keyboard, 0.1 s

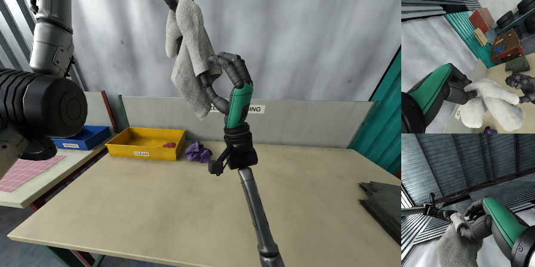R 21 15 324, -61 -59 53, 45 -80 -38, 30, tips 15 24 124, 21 69 125, 4 69 125, -13 70 121, -28 72 109. L -37 -113 407, 45 88 17, -82 48 -31, 4, tips 22 -31 125, 24 -52 126, 4 -48 126, -13 -47 122, -28 -88 110. Base. Head 6 24. Camera 1390, 0 47 88, 100 1 0

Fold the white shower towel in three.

R> a1 r4 w1 L> x4
